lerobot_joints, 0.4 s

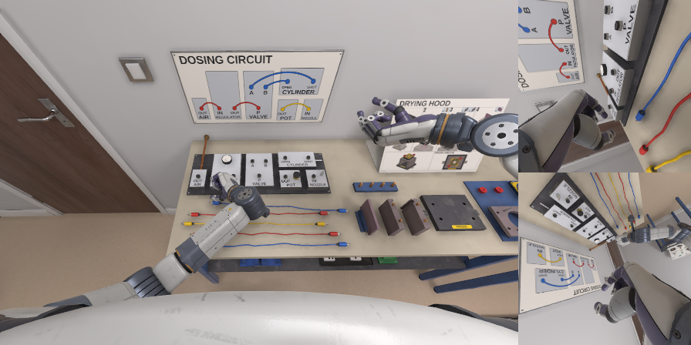R joints 4 73 -4 122 -73 37 14, 534 -261 428, 91 41 8, -24 66 -72, 13, tips 15 27 124, 16 67 125, 6 43 74, -10 40 66, -21 39 59. L joints 14 7 -47 89 -45 -91 22, 502 159 93, 5 78 -63, -100 6 0, 14, tips 15 -27 124, 15 -67 126, 6 -43 75, -10 -40 66, -22 -39 60. Torso joints 893. Base. Head 0 55. Camera 123 -1 754, 57 0 -82, 0 -100 0
{"right_j1.pos": 3.9, "right_j2.pos": 72.5, "right_j3.pos": -3.7, "right_j4.pos": 121.6, "right_j5.pos": -73.2, "right_j6.pos": 36.6, "right_j7.pos": 14.5, "right_grip.pos": 14, "right_thumb_x.pos": 15.2, "right_thumb_y.pos": 26.6, "right_thumb_z.pos": 124.5, "right_index_x.pos": 15.6, "right_index_y.pos": 66.7, "right_index_z.pos": 125.1, "right_middle_x.pos": 6.1, "right_middle_y.pos": 43.3, "right_middle_z.pos": 74.0, "right_ring_x.pos": -9.7, "right_ring_y.pos": 39.8, "right_ring_z.pos": 66.2, "right_little_x.pos": -20.9, "right_little_y.pos": 38.9, "right_little_z.pos": 59.5, "left_j1.pos": 13.7, "left_j2.pos": 7.0, "left_j3.pos": -46.7, "left_j4.pos": 89.1, "left_j5.pos": -45.1, "left_j6.pos": -90.5, "left_j7.pos": 22.4, "left_grip.pos": 14, "left_thumb_x.pos": 14.9, "left_thumb_y.pos": -26.7, "left_thumb_z.pos": 124.3, "left_index_x.pos": 15.0, "left_index_y.pos": -67.1, "left_index_z.pos": 125.5, "left_middle_x.pos": 6.3, "left_middle_y.pos": -43.4, "left_middle_z.pos": 74.7, "left_ring_x.pos": -9.7, "left_ring_y.pos": -40.0, "left_ring_z.pos": 65.9, "left_little_x.pos": -21.5, "left_little_y.pos": -39.4, "left_little_z.pos": 59.5, "t1.pos": 893.4, "forward.pos": 0.0, "left.pos": 0.0, "turn_left.pos": 0.0, "pan.pos": 0.0, "tilt.pos": 54.9}

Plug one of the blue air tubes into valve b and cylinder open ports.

{"right_j1.pos": -1.1, "right_j2.pos": 52.4, "right_j3.pos": -14.3, "right_j4.pos": 114.3, "right_j5.pos": -70.3, "right_j6.pos": 13.3, "right_j7.pos": 17.3, "right_grip.pos": 14, "right_thumb_x.pos": 15.1, "right_thumb_y.pos": 26.7, "right_thumb_z.pos": 124.5, "right_index_x.pos": 15.6, "right_index_y.pos": 67.4, "right_index_z.pos": 125.2, "right_middle_x.pos": 6.0, "right_middle_y.pos": 43.4, "right_middle_z.pos": 73.9, "right_ring_x.pos": -9.8, "right_ring_y.pos": 39.9, "right_ring_z.pos": 65.9, "right_little_x.pos": -20.6, "right_little_y.pos": 38.9, "right_little_z.pos": 59.5, "left_j1.pos": 13.6, "left_j2.pos": 7.0, "left_j3.pos": -46.7, "left_j4.pos": 89.0, "left_j5.pos": -45.1, "left_j6.pos": -90.5, "left_j7.pos": 22.4, "left_grip.pos": 15, "left_thumb_x.pos": 14.8, "left_thumb_y.pos": -25.8, "left_thumb_z.pos": 124.6, "left_index_x.pos": 14.7, "left_index_y.pos": -67.5, "left_index_z.pos": 125.5, "left_middle_x.pos": 6.2, "left_middle_y.pos": -43.3, "left_middle_z.pos": 74.7, "left_ring_x.pos": -9.7, "left_ring_y.pos": -39.9, "left_ring_z.pos": 65.9, "left_little_x.pos": -21.3, "left_little_y.pos": -39.4, "left_little_z.pos": 59.6, "t1.pos": 893.8, "forward.pos": 0.1, "left.pos": -0.1, "turn_left.pos": 0.0, "pan.pos": 0.0, "tilt.pos": 54.9}
